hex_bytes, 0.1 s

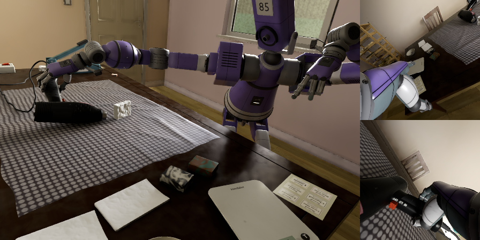R -478 318 914, -49 86 12, -66 -28 -70, 44, tips 17 18 124, 23 78 126, 6 76 125, -10 43 55. L 433 216 734, 0 100 0, 72 0 69, 67, tips 19 -7 124, 27 -142 99, 5 -35 72, -9 -33 67. Camera 430, 4 41 91, 100 -9 0

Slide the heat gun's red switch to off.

8237FB856800800800B227EE7FB7FF8008008007F87F17FC8008008008008008008008008004C7800800800800800800800800800800800800
